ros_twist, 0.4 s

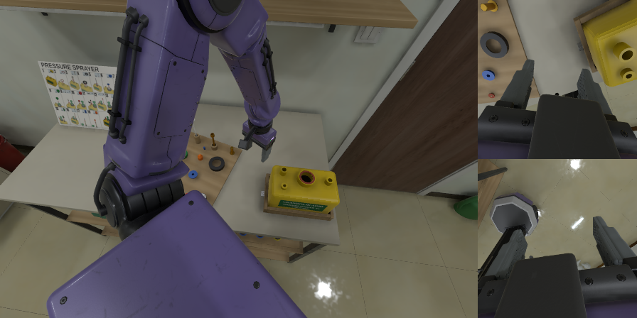R 416 -569 465, 0 0 -100, 0 -100 0, 94. L 407 306 208, 0 0 -100, 8 -100 0, 62. Base. Head 48 56. Camera 98 53 748, 37 42 -83, 74 -67 0

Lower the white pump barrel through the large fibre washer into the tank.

right_twist: {linear: {x: 0.000, y: 0.000, z: 0.000}, angular: {x: 0.00, y: 0.00, z: 0.00}}
right_gripper: {position: 0.094}
left_twist: {linear: {x: -0.090, y: 0.222, z: -0.004}, angular: {x: -0.01, y: 0.00, z: 0.57}}
left_gripper: {position: 0.062}
cmd_vel: {linear: {x: 0.000, y: 0.000}, angular: {z: 0.000}}
head: {pan: 0.00, tilt: 0.00}
